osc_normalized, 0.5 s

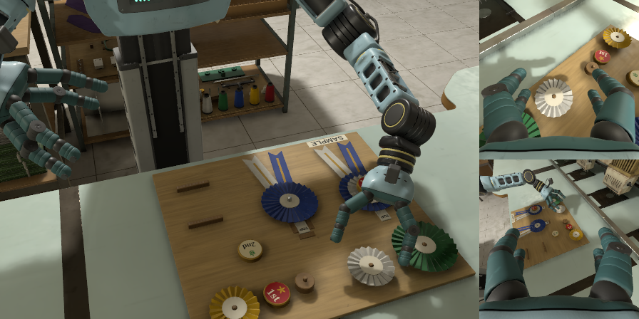R 522 -211 1150, 30 80 -52, 91 -40 -8, 112, tips 19 -66 131, 19 66 131, -19 66 131, -19 -66 131. L 674 185 904, 55 -56 -63, -71 -70 0, 96, tips 19 56 131, 19 -56 131, -19 -56 131, -19 56 131. Base. Camera 1043 -186 1510, -70 27 -66, 35 94 0

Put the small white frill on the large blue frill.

[0.000, 0.000, 0.000, 0.000, 0.000, 0.000, -1.00, 0.000, 0.000, 0.000, 0.000, 0.000, 0.000, 0.000, 0.000, 0.000, 0.000, 0.000, 0.000, 0.012, 0.006, -0.001, 0.000, 0.000, 0.000, -0.72, 0.000, 0.000, 0.000, 0.000, 0.000, 0.000, 0.000, 0.000, 0.000, 0.000, 0.000, 0.000, 0.000, 0.000, 0.000]
